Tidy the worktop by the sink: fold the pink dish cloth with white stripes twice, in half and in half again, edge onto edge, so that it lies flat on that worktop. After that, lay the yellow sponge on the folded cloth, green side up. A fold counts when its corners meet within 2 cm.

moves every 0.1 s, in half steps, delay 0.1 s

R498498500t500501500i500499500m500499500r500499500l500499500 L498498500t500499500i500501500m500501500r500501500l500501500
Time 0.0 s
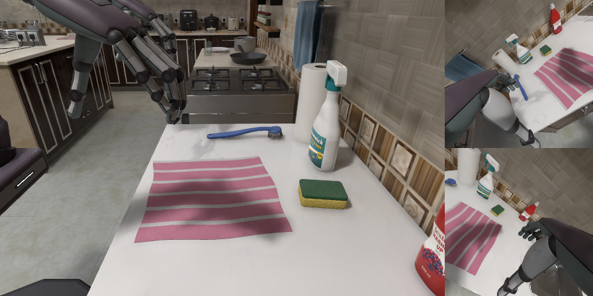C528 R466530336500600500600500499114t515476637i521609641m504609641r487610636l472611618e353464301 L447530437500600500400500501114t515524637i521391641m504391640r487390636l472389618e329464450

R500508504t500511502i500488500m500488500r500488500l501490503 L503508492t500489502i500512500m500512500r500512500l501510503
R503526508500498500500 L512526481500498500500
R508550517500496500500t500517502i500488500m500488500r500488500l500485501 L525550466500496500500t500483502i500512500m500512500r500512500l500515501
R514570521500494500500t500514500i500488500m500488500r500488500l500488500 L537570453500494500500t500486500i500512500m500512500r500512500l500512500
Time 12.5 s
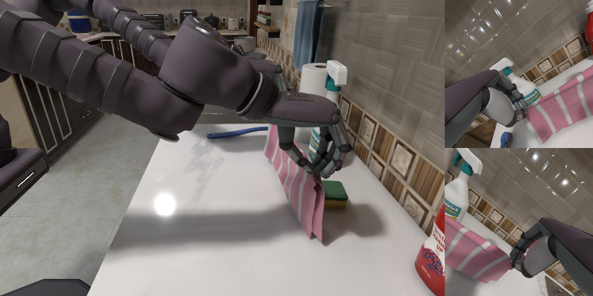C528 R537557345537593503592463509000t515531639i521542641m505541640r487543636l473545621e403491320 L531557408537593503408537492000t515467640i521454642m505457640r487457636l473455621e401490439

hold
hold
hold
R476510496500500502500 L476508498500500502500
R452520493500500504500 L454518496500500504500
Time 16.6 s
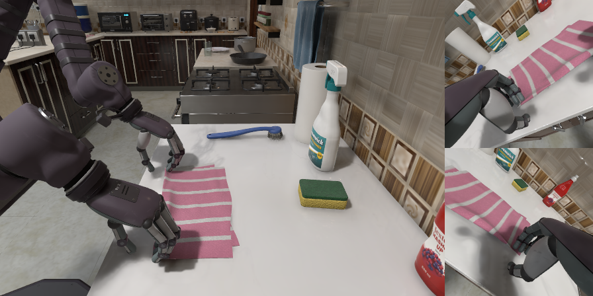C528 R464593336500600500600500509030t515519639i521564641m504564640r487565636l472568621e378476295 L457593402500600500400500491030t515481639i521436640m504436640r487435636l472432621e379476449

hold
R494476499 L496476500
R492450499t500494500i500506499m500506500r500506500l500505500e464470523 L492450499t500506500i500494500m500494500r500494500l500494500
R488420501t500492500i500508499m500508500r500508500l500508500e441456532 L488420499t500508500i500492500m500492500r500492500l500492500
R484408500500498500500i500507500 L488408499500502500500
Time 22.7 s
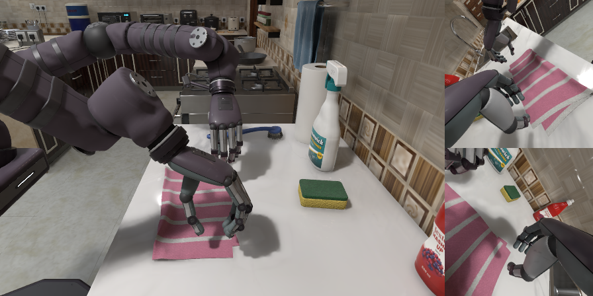C528 R495584338506597475599497510032t515519640i521565640m504565640r487566636l472568621e393483309 L496584400500600500495500600031t515481639i521435641m504435641r487434636l472432621e412522460

hold
hold
L498498500
hold
R498508500 L498508498
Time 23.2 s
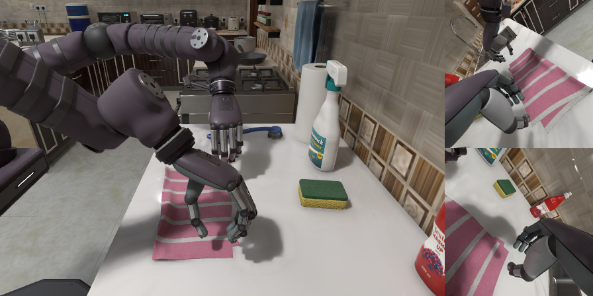C528 R496584337504597474600497503032t515519640i521565640m504565640r487566636l472568621e395484310 L496584401500600500495500600031t515481639i521435641m504435641r487434636l472432621e412522460

R498524500 L498526496500500502500e508524499
R496538500500502500500 L498540496
R496542500 L498544498
R496540500 L498540498
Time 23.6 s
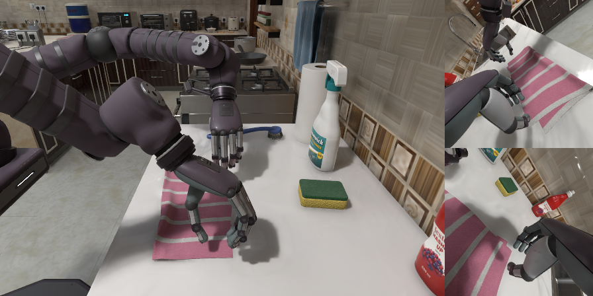C528 R496588337504597474600497503032t515519640i521565640m504565640r487566636l472568621e396485311 L496588401500600500495500600031t515481639i521435641m504435641r487434636l472432621e413525460

R496536500 L498538500
R496530500 L498528500
R498518500 L498516500
Rt500505500i500496500m500495500r500495500l500495500 L498506498t500495500i500505500m500505500r500505500l500505500
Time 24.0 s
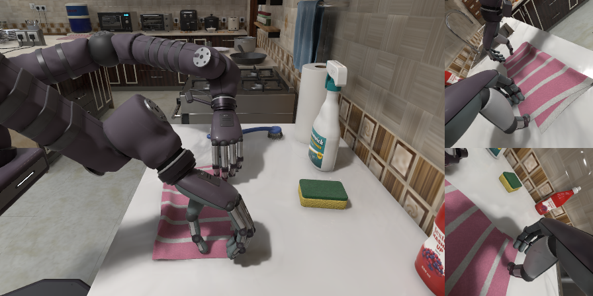C528 R496594337504597474600497503032t515519640i521565640m504565640r487566636l472568621e399487311 L496594400500600500495500600031t515481639i521435640m504435640r487434636l472432621e413528460

hold
R494504497i500496500r500495500l500495500 L498506496i500505500m500505500r500505500l500505500
R492504497t501505500i500496500m500495500r500495500l500495500 L498506496t500496500i500505500m500505500r500505500l500505500
R490504497t501505500i500496500r500495500l500495500 L498506496i500505500m500505500r500505500l500505500
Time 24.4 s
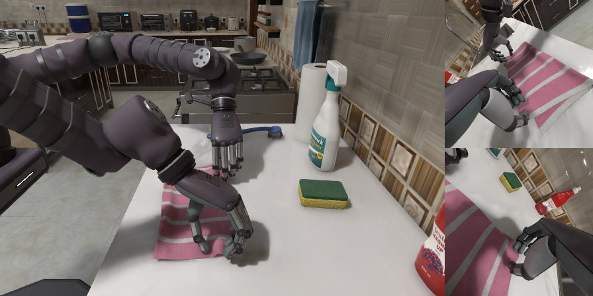C528 R495594337504597474600497503023t514522640i521561640m504560640r487561636l472563621e399487311 L496594400500600500495500600022t515477639i521440641m504440641r487440636l472437621e413528460

R490504497i500496500m500495500r500495500l500495500 L497506494t500496500i500505500m500505500r500505500l500505500
R490504497t501505500i500496500m500495500r500494500l500495500 L497506494t500496500i500505500m500505500r500506500l500505500
R490504497t501505500i500496500m500495500r500495500l500495500 L497506494t500496500i500505500m500505500r500505500l500505500
R490504497t501505500i500496500m500495500r500494500l500495500 L498506496t500496500i500505500m500505500r500506500l500505500
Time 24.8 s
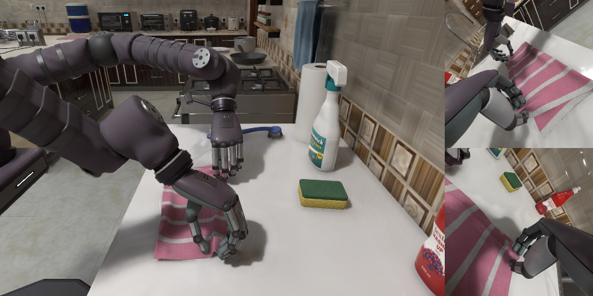C528 R494594337504597474600497503013t514527640i521556640m504554640r487554636l472556621e399487311 L496594399500600500495500600013t515473639i521446641m504445641r487447636l472444621e414528460

R490504497t501505500i500496501m500495500r500494500l500495500 L498506496t500496500i500505500m500505500r500506500l500505500
R490504497t501505500i500496501m500495500r500494500l500495500 L498506496t500496500i500505500m500505500r500506500l500505500
R490504497t501505500i500496500m500495500r500494500l500495500 L496506496t500496500i500505500m500505500r500506500l500505500
R488506497t500505500i500495500m500495500r500495500l500495500 L496506496t500495500i500506500m500506500r500505500l500505500
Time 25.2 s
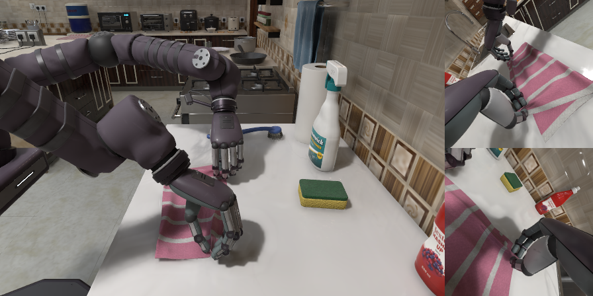C528 R493594337504597474600496503002t515532640i521552641m504548640r487547636l472550621e398486310 L496594397500600500495500600003t515469640i521451641m504451641r487454636l472450621e414528459

R488506497t500505500i500495500m500495500l500495500 L496506496t501495500i500506500m500506500l500505500
Rt500506500i500495500m500495500 Lt501495500i500506500m500506500
Rt500507499i500500499 Lt501492498i499504498m500503498
Rt501509497i499495498m501496498 Lt502478493i498511494m501506496
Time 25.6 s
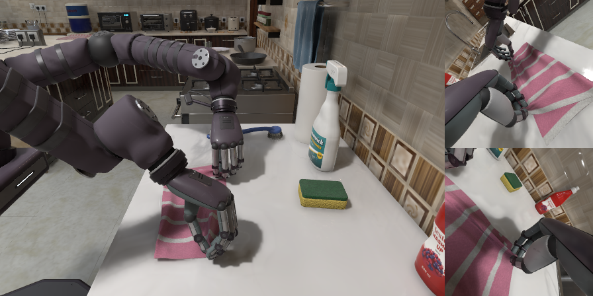C528 R492594337504597475600496503000t515534641i522549641m504545642r487543636l472545621e398486310 L496594397500600500495500600000t514469641i522455642m504455642r487458636l472455621e414528458

Rt502522492i498488495m501493496 Lt504466486i496517490m501510494
Rt503532486i497481492m501489494 Lt505464485i496520490
Rt504535484i497480491m501488493 Li495518491m500512494
Rt504535484
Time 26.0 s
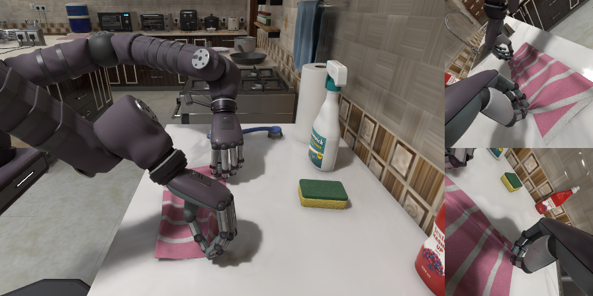C528 R492594337504597475600496503000t515536640i520549641m504544642r487543636l472544621e398486310 L496594397500600500495500600000t514465640i524457641m504454641r487458636l472456621e414528458

L498506500
Lt506466485i496518490
R494506497 Lm503512494
hold
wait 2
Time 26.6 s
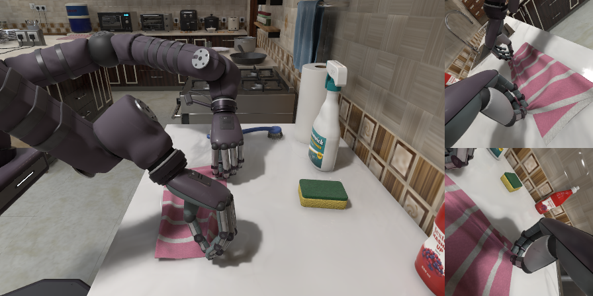C528 R492594337504597475600496503000t515536640i521548641m505544642r487543636l472544621e397486310 L496594397500600500495500600000t513465640i523457641m503454641r487458636l472456621e414528458

R486490497498498498500 L486488499501500494500
R478476498498498496500 L474470497501498488500
R468460497501498494500 L462454496502498484500
R462448500501496494500 L454444498500496482500
R458450502501494494500 L444444497500496482500
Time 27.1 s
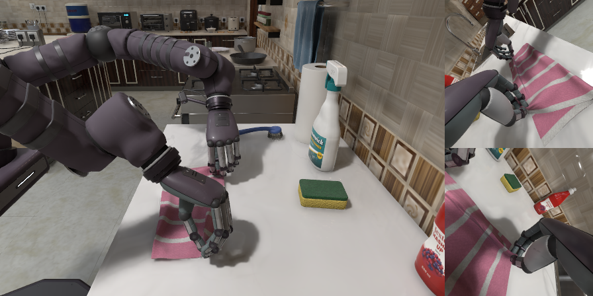C528 R490591337506596474600495503000t515536640i521548641m505544642r487543636l472544621e395483309 L494591396505600501495500600000t513465640i523457641m503454642r487458636l472456621e411523462

R456456502501494494500 L434446498502494482500e437430544
R454460502501494494500 L424448497502492482500
R450460501501494494500 L418448498502492484500
R448460501501492494500 L414448498502492484500
